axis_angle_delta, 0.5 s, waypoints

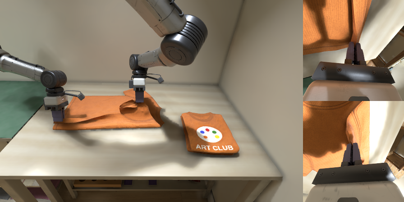R 282 -266 873, -34 -21 -92, -78 -48 40, 3. L 32 -1 826, -33 -21 -92, -79 -48 39, 4. Base. Camera -249 -606 1308, 73 38 -57, 48 -88 3

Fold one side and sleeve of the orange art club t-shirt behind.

right position: 2.0 1.2 -2.4; rotation: -0.54 0.84 -0.02 3.2; gripper: 0.0
left position: 0.6 0.4 -0.5; rotation: -0.49 0.87 0.02 3.7; gripper: 0.3
base: 0.0 0.0 0.0
